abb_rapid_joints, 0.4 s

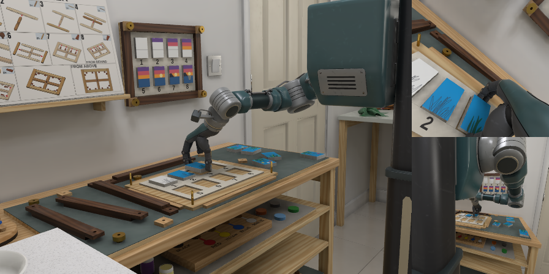R joints 60 17 -85 105 24 -89 84, 498 86 48, 1 0 -100, 100 0 1, 66, tips 15 6 125, 23 87 125, 7 87 126, -10 42 56, -22 42 51. Torso joints 702. Base. Camera -322 891 357, 68 -70 -19, -72 -69 -4
MoveAbsJ [59.6,17.1,-84.9,104.5,23.5,-89.3,84.4], vmax, fine, tool0;
g_MoveTo 65.6;
Set_thumb [14.9,6.1,124.6];
Set_index [23.4,86.6,125.3];
Set_middle [6.6,86.7,125.5];
Set_ring [-9.8,42.2,56.1];
Set_little [-22.2,42.2,50.7];
Set_torso [701.8];
Set_base [0.0,0.0,0.0];

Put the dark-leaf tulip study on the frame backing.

MoveAbsJ [59.1,17.0,-85.0,103.6,23.5,-88.6,84.1], vmax, fine, tool0;
g_MoveTo 50.7;
Set_thumb [15.9,19.1,124.4];
Set_index [22.8,80.3,125.3];
Set_middle [6.5,80.5,125.0];
Set_ring [-9.8,42.4,56.0];
Set_little [-21.9,42.3,50.6];
Set_base [0.2,-0.1,0.0];
